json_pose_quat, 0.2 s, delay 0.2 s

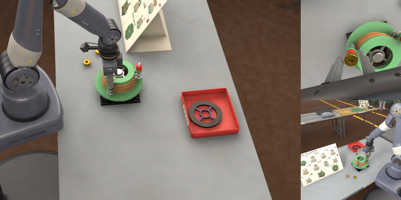R 362 -20 942, 0 -1 -100, 32 95 0, 38. Base. Camera -95 -1137 2277, 31 56 -77, 90 -44 5
{"arm": {"position": [0.362, -0.020, 0.942], "rotation": [0.002, 0.162, 0.987, -0.003], "gripper": 0.038}, "base": [0.000, 0.000, 0.000]}

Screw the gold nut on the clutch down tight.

{"arm": {"position": [0.363, -0.020, 0.942], "rotation": [0.002, 0.161, 0.987, -0.002], "gripper": 0.000}}
